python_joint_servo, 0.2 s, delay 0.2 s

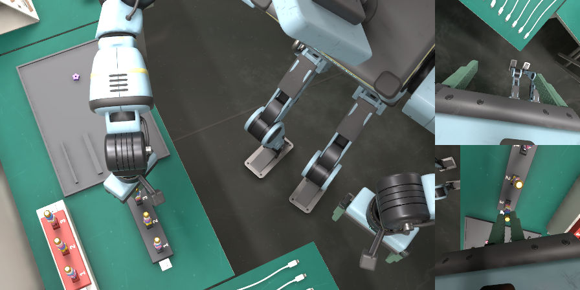R joints 143 19 -124 76 -62 72 132, 604 -140 900, 1 0 -100, 100 8 1, 12. L joints 7 133 39 115 128 -81 45, 426 284 1056, 0 0 -100, 0 -100 0, 110. Torso joints 352. Base. Camera 833 216 2099, -32 -22 -92, -64 76 4
right.servo_j([2.501, 0.325, -2.164, 1.324, -1.081, 1.248, 2.302])
right.gripper.move(0.012)
left.servo_j([0.121, 2.318, 0.688, 1.999, 2.237, -1.414, 0.784])
left.gripper.move(0.110)
torso.move(0.352)
base.move(0.000, 0.000, 0.000)

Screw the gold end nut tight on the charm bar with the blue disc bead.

right.servo_j([2.555, 0.291, -2.262, 1.325, -0.989, 1.191, 2.943])
right.gripper.move(0.008)
left.servo_j([0.123, 2.318, 0.689, 1.998, 2.238, -1.416, 0.783])
